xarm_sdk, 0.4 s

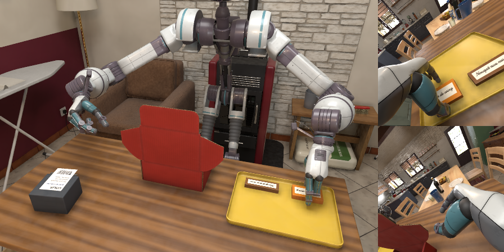R 864 -289 205, 19 89 -42, 98 -21 0, 19, tips 21 30 154, 23 86 155, 9 54 93. L 788 465 31, 0 0 -100, -100 0 0, 47, tips 22 -12 154, 21 -104 155, 9 -55 93. Base. Camera 1627 307 699, -84 -27 -48, -30 95 -1
right.set_servo_cartesian([863.9, -289.3, 204.9, 179.6, -65.2, 78.2])
right.set_gripper_position(138)
right.move_thumb(21.3, 30.2, 153.5)
right.move_index(22.5, 85.5, 154.5)
right.move_middle(8.6, 54.3, 93.1)
left.set_servo_cartesian([788.0, 465.4, 31.1, 179.9, 0.0, -90.2])
left.set_gripper_position(333)
left.move_thumb(21.9, -12.2, 153.8)
left.move_index(21.4, -103.8, 155.0)
left.move_middle(8.7, -54.6, 92.8)
base.move(0.0, 0.0, 0.0)

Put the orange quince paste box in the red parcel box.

right.set_servo_cartesian([864.0, -289.2, 204.9, 179.6, -65.2, 78.2])
right.set_gripper_position(140)
right.move_thumb(21.4, 30.1, 153.5)
right.move_index(22.5, 86.2, 154.5)
right.move_middle(8.5, 54.2, 93.1)
left.set_servo_cartesian([800.1, 465.1, 31.4, 179.9, -0.1, -90.3])
left.set_gripper_position(335)
left.move_thumb(21.9, -11.9, 153.5)
left.move_index(21.5, -103.4, 155.0)
left.move_middle(8.0, -54.8, 92.2)
base.move(0.0, 0.1, 0.0)
